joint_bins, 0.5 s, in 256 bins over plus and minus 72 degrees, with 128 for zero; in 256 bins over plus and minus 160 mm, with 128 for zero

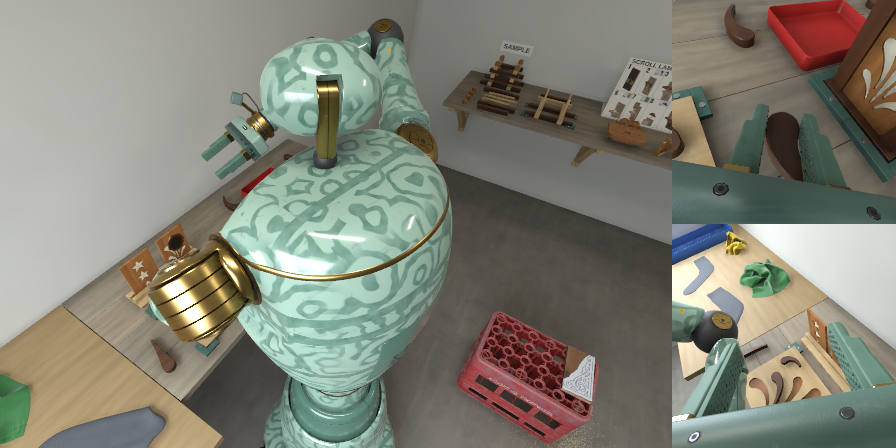R joints 130 40 -126 128 23 1 -101, 399 13 1174, 18 89 -42, 98 -20 0, 74. L joints 52 1 -103 93 10 -91 -64, 414 -130 868, 81 -33 -49, -39 -92 -3, 28. Torso joints 370. Base. Camera -262 324 1667, 47 -53 -71, -73 -69 3

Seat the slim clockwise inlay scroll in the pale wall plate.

110 169 133 131 114 123 122 172 149 151 109 146 108 172 121 41 128 128 128 128
